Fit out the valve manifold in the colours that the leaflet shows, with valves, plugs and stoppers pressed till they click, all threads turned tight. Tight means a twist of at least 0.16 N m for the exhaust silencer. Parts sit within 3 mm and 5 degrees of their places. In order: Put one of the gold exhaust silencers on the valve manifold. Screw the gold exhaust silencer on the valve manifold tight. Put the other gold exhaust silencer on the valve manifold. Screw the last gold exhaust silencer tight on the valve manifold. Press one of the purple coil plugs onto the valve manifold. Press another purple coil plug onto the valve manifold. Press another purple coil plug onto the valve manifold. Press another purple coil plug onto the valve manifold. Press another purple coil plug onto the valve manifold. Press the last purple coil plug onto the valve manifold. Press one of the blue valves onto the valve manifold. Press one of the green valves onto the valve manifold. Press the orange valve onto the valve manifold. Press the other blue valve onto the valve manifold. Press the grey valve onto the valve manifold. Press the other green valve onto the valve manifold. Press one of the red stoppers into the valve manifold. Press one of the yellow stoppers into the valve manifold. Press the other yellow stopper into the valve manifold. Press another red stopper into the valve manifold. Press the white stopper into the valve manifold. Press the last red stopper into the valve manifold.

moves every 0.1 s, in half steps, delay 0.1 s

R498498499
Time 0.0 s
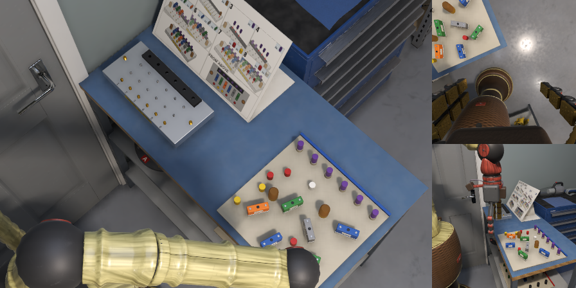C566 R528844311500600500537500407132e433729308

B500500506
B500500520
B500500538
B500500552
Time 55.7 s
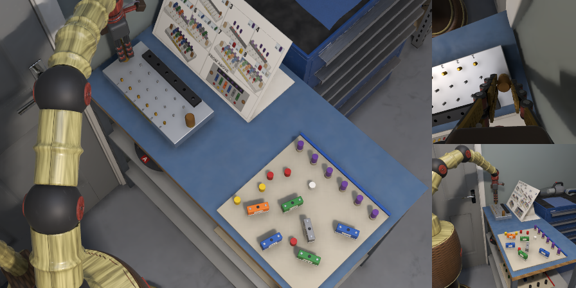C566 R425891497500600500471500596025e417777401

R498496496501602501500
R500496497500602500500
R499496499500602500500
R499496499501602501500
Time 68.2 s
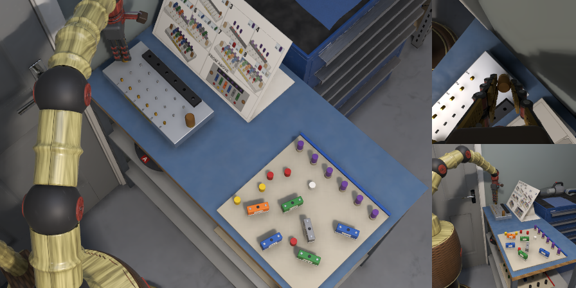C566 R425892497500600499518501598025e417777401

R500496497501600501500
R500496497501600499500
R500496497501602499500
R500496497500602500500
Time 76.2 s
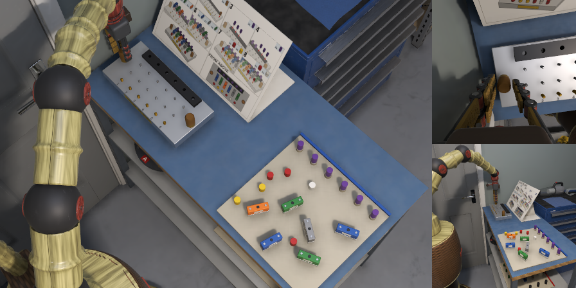C566 R425892497501600500559500420035e417777401

R498494496500418500500
R498496496500400500500
R501496496500398500500
R500496497500398500500
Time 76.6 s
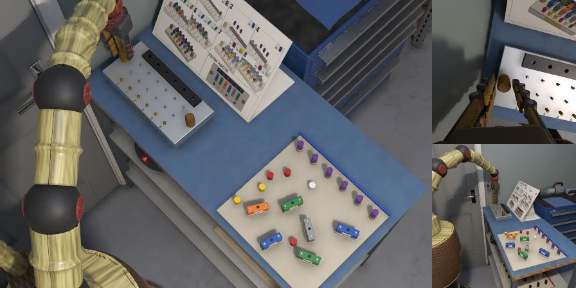C566 R425892497500600500594500465034e417777401

R500496497500398500500
R500496497500398500500
R500496497500398500500
R498496496500398500500
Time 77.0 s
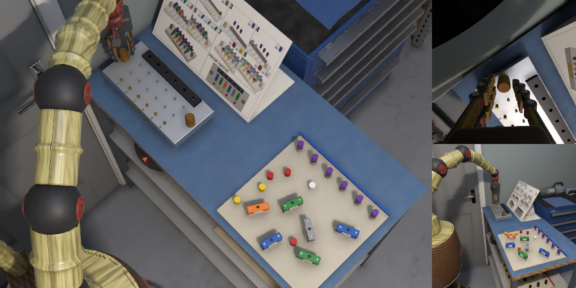C566 R425892497500600500592500538034e418777401

R498496496500398500500
R500496497501398499500
R500496497501398499500
R498496496500398500500
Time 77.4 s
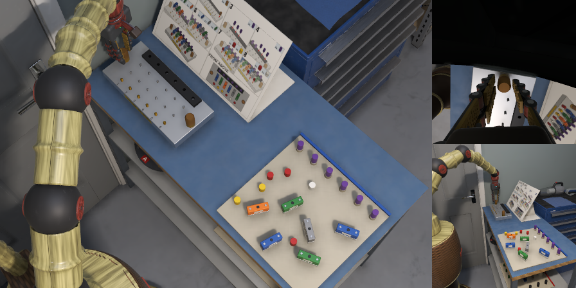C566 R425892497500600500542500591035e417777401

R498494496500400500500
R500494497500400500500
R500496497500398500500
R500496497500398500500
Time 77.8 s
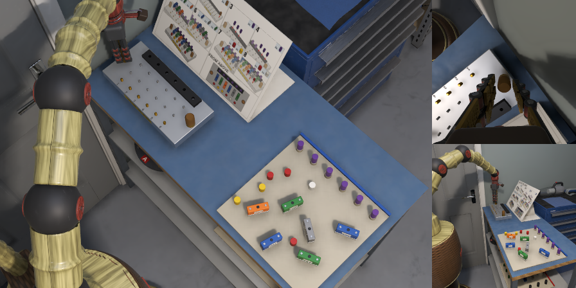C566 R425892497500600500469500595034e417777401

R500496497501406499500
R500496497501440499500
R498496496500476500500
hold
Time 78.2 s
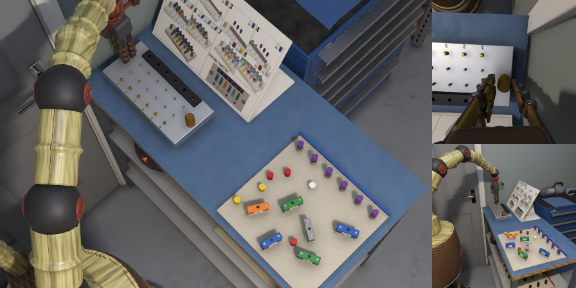C566 R425892497500600500424500565034e417777401

R500496497500502500466
hold
hold
hold
